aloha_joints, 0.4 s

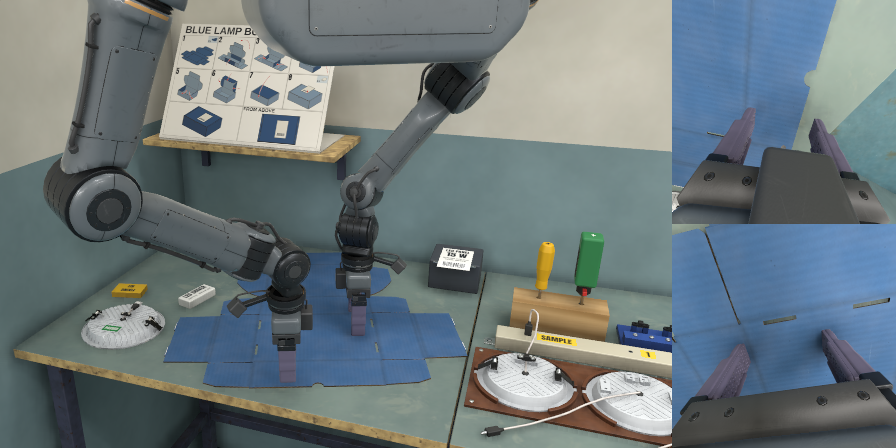R joints 49 9 -123 55 -37 -14 67, 357 -111 15, 0 0 -100, -97 26 0, 90. L joints -2 24 -64 86 -11 -60 -28, 198 78 41, 7 -2 -100, -97 25 -8, 70. Torso joints 718. Base. Camera -749 290 687, 89 -28 -36, -30 -95 1
[-0.029, 0.419, -1.112, 1.496, -0.197, -1.044, -0.496, 0.74, 0.857, 0.150, -2.140, 0.953, -0.647, -0.246, 1.163, 0.96, 0.718, 0.000, 0.000, 0.000]

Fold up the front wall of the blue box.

[-0.019, 0.407, -1.120, 1.456, -0.189, -1.020, -0.501, 0.74, 0.836, 0.131, -2.146, 0.901, -0.630, -0.226, 1.147, 0.97, 0.717, 0.000, 0.000, 0.000]
